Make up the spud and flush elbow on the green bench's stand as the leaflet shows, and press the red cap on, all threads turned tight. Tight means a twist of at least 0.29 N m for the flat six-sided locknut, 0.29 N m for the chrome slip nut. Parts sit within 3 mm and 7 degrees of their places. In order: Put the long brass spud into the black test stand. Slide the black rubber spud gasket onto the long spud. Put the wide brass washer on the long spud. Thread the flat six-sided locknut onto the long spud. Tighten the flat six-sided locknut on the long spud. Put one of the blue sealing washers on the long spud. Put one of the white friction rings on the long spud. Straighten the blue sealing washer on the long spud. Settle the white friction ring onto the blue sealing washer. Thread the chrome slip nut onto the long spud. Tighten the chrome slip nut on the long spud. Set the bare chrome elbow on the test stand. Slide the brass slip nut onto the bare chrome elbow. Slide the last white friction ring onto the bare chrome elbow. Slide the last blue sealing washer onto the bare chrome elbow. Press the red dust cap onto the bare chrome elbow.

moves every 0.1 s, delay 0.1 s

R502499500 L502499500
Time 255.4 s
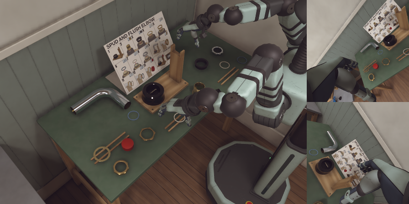C552 R536709503499600500417499556080t513490603i518589604m503590605r489590602e626661500 L518703393501600500583500444081t513510603i518411604m503411605r489410602e586652414

R502497500 L502496500
R502490501e499492500 L502490500e499491500
R502482501e499483500 L502482501e498482500
R502476501e499479499 L502476501e499478499
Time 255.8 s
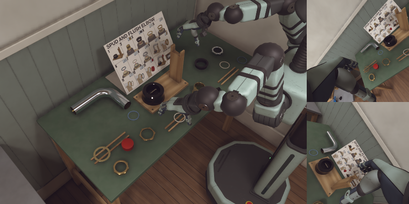C552 R536704503499600500417499556080t513490603i518589604m503590605r489590602e627658500 L518698393501600500583500444081t513510603i518411604m503411605r489410602e587648414

R502474500e499480497 L502473501e500479497
R502475500e498481498 L501475500e499480498
R501479500e498481500 L501479500e498481499
R501483500e498480501 L501483500e498480501
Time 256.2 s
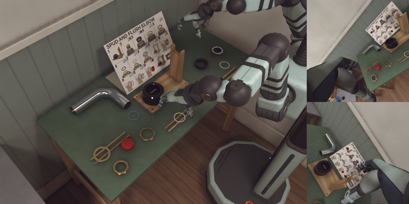C552 R536694503499600500417499556080t513490603i518589604m503590605r489590602e626648500 L518688393501600500583500444081t513510603i518411604m503411605r489410602e587639413

R502490501e498484502 L502489500e497484503
hold
L502499501
hold
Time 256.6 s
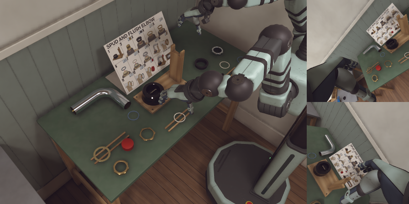C552 R536692503499600500417500556080t513490603i518589604m503590605r489590602e626644500 L518685393501600500583500444081t513510603i518411604m503411605r489410602e586635414

hold
hold
B500502499
R502499500 B501507494
B503515488
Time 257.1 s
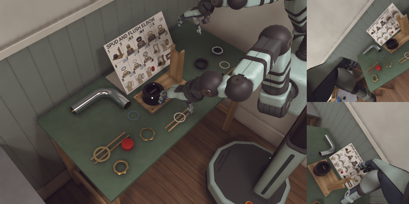C552 R536692503499600500417499556080t513490603i518589604m503590605r489590602e626644500 L518685394501600500583500444081t513510603i518411604m503411605r489410602e585635414

B505524482
B506531477
B507538472
B508543467
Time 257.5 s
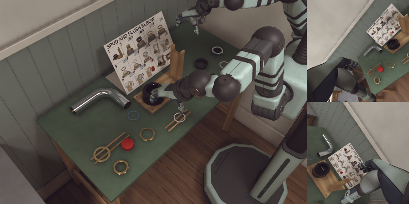C552 R533692502499600500420499560080t513490603i518589604m503590605r489590602e622644494 L508685394501600500580500440081t513510603i518411604m503411605r489410602e577635411

B510549462
B511552460
B511555458
B512556457
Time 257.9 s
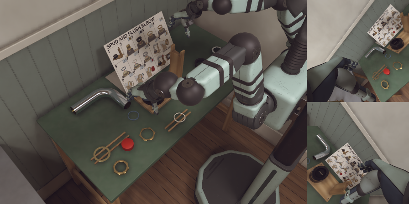C552 R524691500499600500427499569080t513490603i518589604m503590605r489590602e612644483 L488685395501600500573500432081t513510603i518411604m503411605r489410602e558635405

B512557456
B511555458
B511553459
B510550462
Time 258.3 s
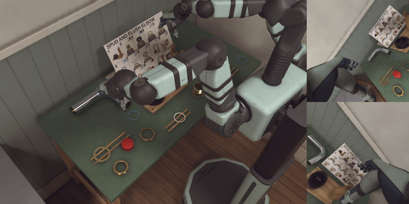C552 R511692499500600500438500579080t513490603i518589604m503590605r489590602e595644469 L460686401501600500562499422081t513510603i518411604m503411605r489410602e530635400

B509546465
B508541469
B507534474
B505527479
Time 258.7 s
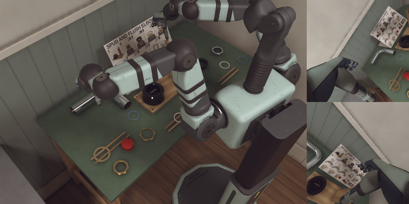C552 R504692500499600500446499584080t513490603i518589604m503590605r489590602e586644463 L444685407501600500555500416081t513510603i518411604m503411605r489410602e516635399

B504520484
B502512491
hold
hold
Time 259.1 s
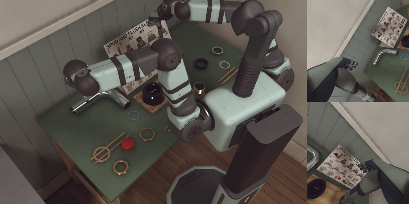C552 R500692501500600500450500587080t513490603i518589604m503590605r489590602e581644459 L436685411501600500550499414081t513510603i518411604m503411605r489410602e507635400

hold
hold
hold
hold
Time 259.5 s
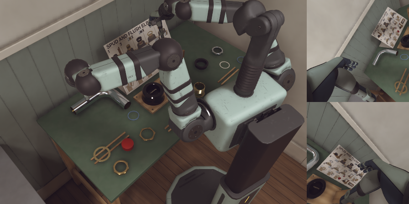C552 R501691501499600500450499587080t513490603i518589604m503590605r489590602e581644459 L437685410501600500550500414081t513510603i518411604m503411605r489410602e507635399

hold
hold
hold
hold
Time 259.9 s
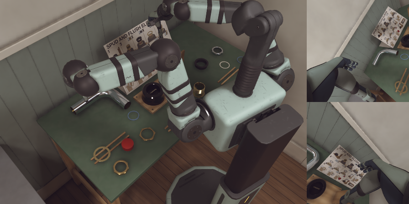C552 R500692500500600500450500587080t513490603i518589604m503590605r489590602e580644459 L436685410501600500550500414081t513510603i518411604m503411605r489410602e507635399

R506507500500497500500t500502501i500498501m500498500r500498500
R512517501500493500500t500505501i500495501m500495500r500495500
R520528503500489500500t500504501m500495500
R526535504500485500500t500503501i500499500m500499500r500497500
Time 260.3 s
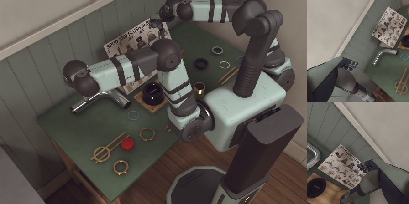C552 R503697501500600501444499583080t513493604i518585605m503586605r490586602e587642465 L436685410501600500550500414081t513510603i518411604m503411605r489410602e507635399

R530540503499483500500t500508501i500497501m500499500
R530542502499482501500t500501500i500499500m500499500r500499500
R530544502499481501500m500498500
R530544503500482500500
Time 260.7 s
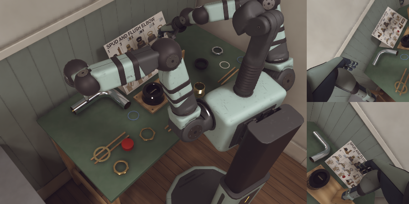C552 R514712503499600500427499568073t513498605i518583606m503585605r490585602e598642476 L436685411501600500550500414081t513510603i518411604m503411605r489410602e507635399

R530543503500482500500
R530543503499482500500
R531543504499482500500
R531543504500482500500e524527532
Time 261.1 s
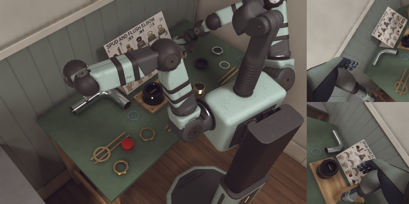C552 R528734505500600500409500542075t513495605i518583605m503584605r490584602e612651493 L436685410501600500550500414081t513510603i518411604m503411605r489410602e507635399

R530543504500482500500
R529543504500482500500
R529543503500482501500
R530543503500481501500
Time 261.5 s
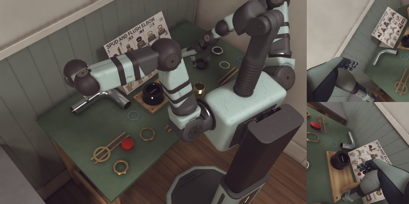C552 R540753507500600500401500516075t513495605i518583605m503584605r490584602e622664504 L436685411501600500550500414081t513510603i518411604m503411605r489410602e507635399

R530543504500481500500
R529542504500482500500
R528541503500483500500
R525537503500484500500
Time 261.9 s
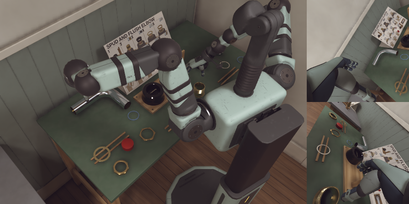C552 R551770508500600500400500492075t513495605i518583605m503584605r490584602e627674510 L436685410501600500550500414081t513510603i518411604m503411605r489410602e507635399

R519527502500488500500
R513518501500492500500
R506508500
R502502500
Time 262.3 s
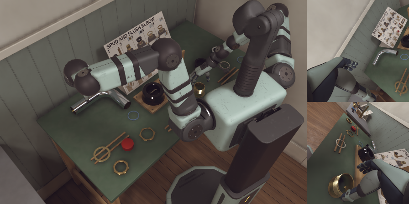C552 R559783510500600499404500474075t513495605i518583605m503584605r490584602e629682513 L436685411501600500550500414081t513510603i518411604m503411605r489410602e507635399

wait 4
R501499499
hold
R501499499
hold
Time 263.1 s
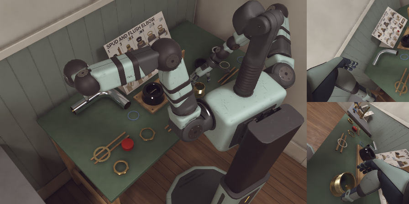C552 R560783510500600499404500473075t513495605i518583605m503584605r490584602e629682513 L436685411501600500550500414081t513510603i518411604m503411605r489410602e507635399

R501499499
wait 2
Rt500499500i500501500r500499500
Rt500497500i501503500m501502500r500484499
Rt500496499i502505499m501504500r501459486
Rt500496499i502504499m502505500r502453465
Rm501504500r502470459
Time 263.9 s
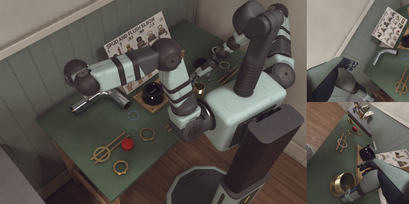C552 R560783510500600499404500473080t513492604i519587605m504586605r490554595e629682513 L436685410501600500550500414081t513510603i518411604m503411605r489410602e507635399

Rr501489471
hold
Rr500499494
R501500500t500501500i500498500m500499500r500500496
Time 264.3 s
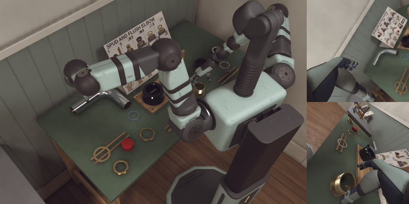C552 R560783510500600499404500473080t513490603i520587605m505589605r491533560e629682513 L436685410501600500550500414081t513510603i518411604m503411605r489410602e507635399

R501506501t500504501i500496500m500495500
R501513502501500500500t500505501i500497500
R500518501t500504501i500502499m501500500
R500519501t500510502i500502500m500498501r500500499
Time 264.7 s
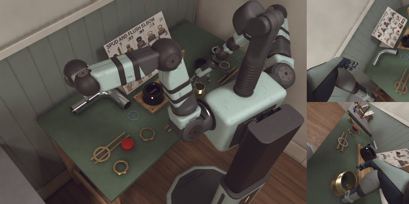C552 R560787510500600500404500473076t513494604i519581607m505585605r491533556e627686514 L436685410501600500550500414081t513510603i518411604m503411605r489410602e507635399

R501516500t500501500i501506498m500499500r500501500e497515504
R501513499t500499500i501503499m500500499
R501507499t500505501i500499500m500497500r500500499
R501502499t500498500i500499500m500499500r500499500
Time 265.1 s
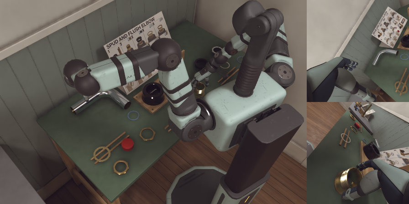C552 R560794511500600500404500473075t513497605i520585606m505585605r491534555e626690515 L436685411501600500550500414081t513510603i518411604m503411605r489410602e507635399

hold
Rt500496499r500500501
Rm500499500
Rt500503500i500496500m500496500
hold
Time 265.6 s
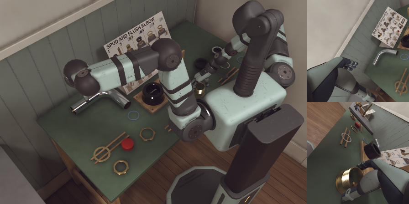C552 R560794511500600500404500473075t513496605i520583606m505583605r491534556e626691515 L436685410501600500550500414081t513510603i518411604m503411605r489410602e507635399

Rt500503500m500495500
Rt500503500i500497500m500495500
Ri500497500m500495500
Rt500502500i500497500m500495500
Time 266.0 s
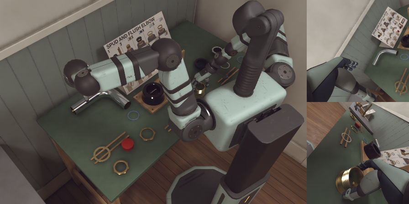C552 R560794511500600500404500473065t513500605i520578606m505577605r491534556e626691515 L436685410501600500550500414081t513510603i518411604m503411605r489410602e507635399

Rt500502500i500497500m500495500
Ri500497500m500501500
Rt500502500i500497500m500501500
Ri500497500
Rt500502500i500497500
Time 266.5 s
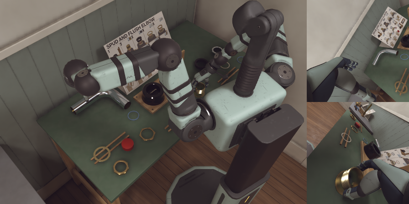C552 R560794511500600500404500473058t513504605i520574606m505575606r491534556e626691515 L436685410501600500550500414081t513510603i518411604m503411605r489410602e507635399

Ri500502500
hold
Rt500502500
hold
Ri500501500
Rt500504500i500498500m500497500r500500499
Rt501516499i499492500m500491499r500500498
Rt501528496i499486500m500485498r500500497
Rt502530495i499486499m500485497
Rt502531493i499484498m500483496r500500498
Rr500500498
Rr500500498
Ri499485499r500500498
R500498499
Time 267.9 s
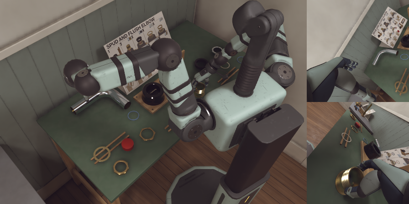C552 R560794511500600500404500473053t513507605i520573605m505573605r491534551e626691515 L436685411501600500550500414081t513510603i518411604m503411605r489410602e507635399

R500492499r500501498
R500484500
R500474500
R497468498500501500500r500501498
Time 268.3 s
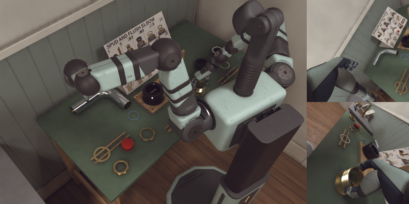C552 R560790511500600500404500473053t513507605i520573605m505573605r491535549e626688515 L436685411501600500550500414081t513510603i518411604m503411605r489410602e507635399

R483469496500506500500
R468473493500512500500
R458478492500515500500
R454480491500516500500
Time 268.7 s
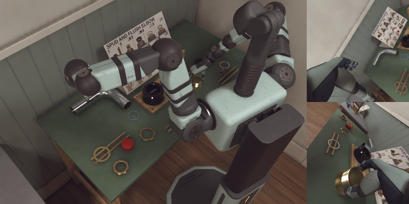C552 R548777509500600500401500488053t513507605i520573605m505573605r491536547e621679512 L437685411501600500550500414081t513510603i518411604m503411605r489410602e507635399

R454482491500516500500e463492495
R454483491501517500500e461492493
R455485491501517500500
R454487491500517500500
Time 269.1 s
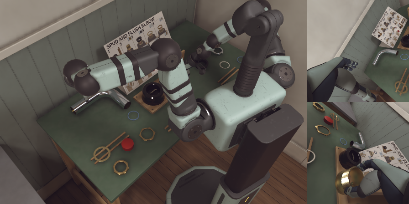C552 R530771505500600501401500510053t513507605i520573605m505573605r491536547e609676510 L436685411501600500550500414081t513510603i518411604m503411605r489410602e507635399

R453492491500517500500
R452498490500517500500
R456503491501517500500
R461506492501515501500
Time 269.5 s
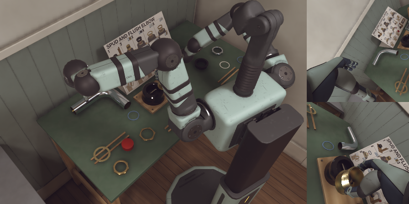C552 R509769502501600500406501535053t513507605i520573605m505573605r491536547e588675503 L436685410501600500550500414081t513510603i518411604m503411605r489410602e507635399

R472505494500511501500
R483502496500507501500
R493500499
hold
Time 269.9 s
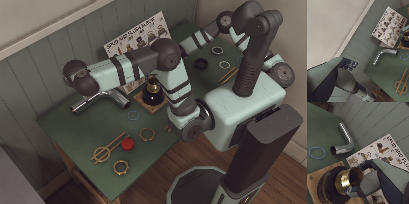C552 R497771499500600500413500549053t513507605i520573605m505573605r491536547e573680495 L436685410501600500550500414081t513510603i518411604m503411605r489410602e507635399

hold
hold
hold
hold
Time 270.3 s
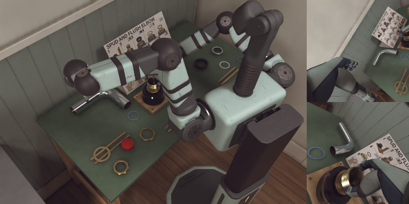C552 R497771500500600500413500548053t513507605i520573605m505573605r491536547e573680495 L436685410501600500550500414081t513510603i518411604m503411605r489410602e507635399

hold
R503498500
hold
hold
hold
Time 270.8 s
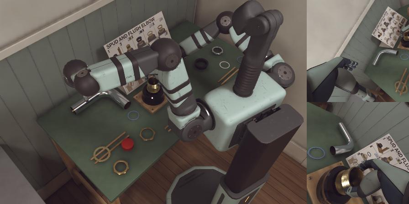C552 R497771500500600500412500548053t513507605i520573605m505573605r491536547e573680496 L436685410501600500550500414081t513510603i518411604m503411605r489410602e507635399

R501505501499501500500
R501512503498501499500
R502515502
R501513501
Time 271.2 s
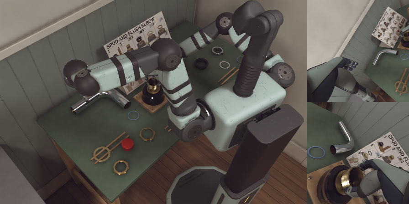C552 R497775501501600499413502549053t513507605i520573605m505573605r491536547e572683496 L436685410501600500550500414081t513510603i518411604m503411605r489410602e507635399

R501512499
R502511499e498512503
R502506499
hold
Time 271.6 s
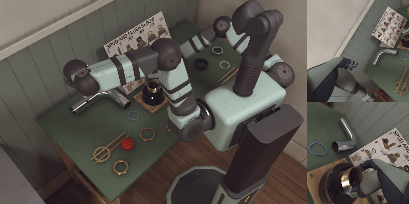C552 R497781501501600498413502549053t513507605i520573605m505573605r491536547e571687497 L436685410501600500550500414081t513510603i518411604m503411605r489410602e507635399

hold
hold
R502499499t500516499i499492500m500492499
Rt500499500i500499500m500499500
Ri500501500m500501500
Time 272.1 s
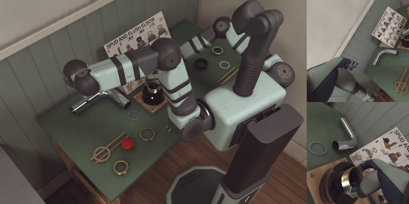C552 R497781501501600499413502549054t513507605i520573605m505573605r491536547e571687497 L436685410501600500550500414081t513510603i518411604m503411605r489410602e507635399

hold
R501499500t500501500i500501500m500501500
Rt501500500i500501500m500501500
Rt500496500i500505500m500505500
Rt500491499i500508500m500508500r500499504
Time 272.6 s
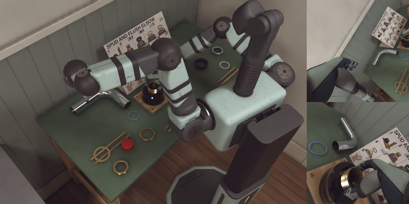C552 R497781501501600499413502549058t513504605i520575605m505575605r491536547e571687497 L436685410501600500550500414081t513510603i518411604m503411605r489410602e507635399

Rt500489499i500510500m500510500r500498505
Rt500492500i500508500m500508500r500498505
Rt500497501i500503500m500504500r500500504
Ri500499500m499500500r500500503
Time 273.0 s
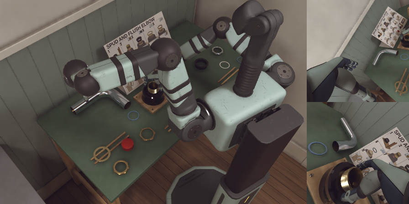C552 R497781501501600499413502549080t513493604i520587605m505586605r491533552e571687497 L436685410501600500550500414081t513510603i518411604m503411605r489410602e507635399

R502496499m500499500
R502491500
R501485500r500500501
R501479500
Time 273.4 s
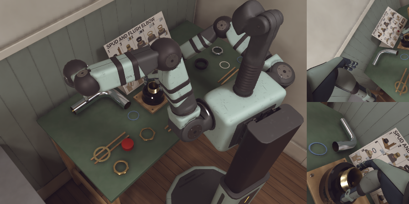C552 R497779501501600498413502549079t513493604i520585605m505585605r491534555e572686497 L436685410501600500550500414081t513510603i518411604m503411605r489410602e507635399

R501479500
R501483500
R501490500
R501495500
